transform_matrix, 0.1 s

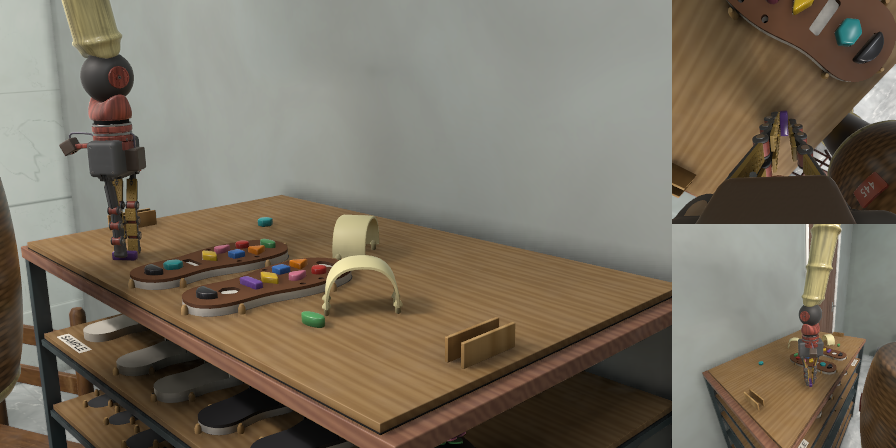R 389 -24 39, 0 0 -100, -84 -54 0, 12. Base. Camera -279 -1153 369, 71 67 -24, 68 -73 -3
matrix: 0.537 -0.843 -0.002 0.389 -0.843 -0.537 -0.001 -0.024 -0.001 0.002 -1.000 0.039; gripper: 0.012
base: 0.000 0.000 0.000

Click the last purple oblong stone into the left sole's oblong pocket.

matrix: 0.519 -0.855 -0.003 0.391 -0.855 -0.519 -0.001 -0.025 -0.001 0.003 -1.000 0.058; gripper: 0.007
